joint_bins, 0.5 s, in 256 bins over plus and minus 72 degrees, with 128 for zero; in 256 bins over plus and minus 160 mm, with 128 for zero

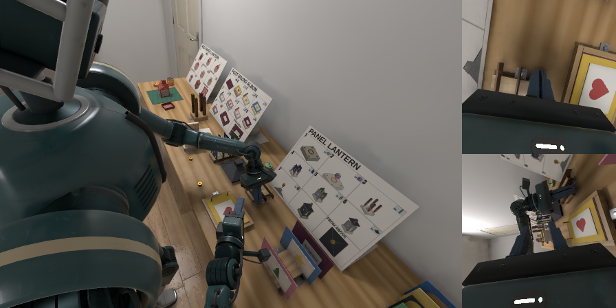R joints 9 45 -56 126 -1 -14 -66, 359 -5 171, 56 81 -19, 3 -25 -97, 39. L joints 36 25 -47 80 -120 75 -50, 491 97 23, 5 -41 -91, -99 -12 0, 2. Torso joints 473. Base. Camera 164 -336 714, 31 69 -66, 93 -35 7

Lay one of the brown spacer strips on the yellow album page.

126 112 126 132 118 101 125 88 131 130 129 136 130 135 134 0 128 128 128 128
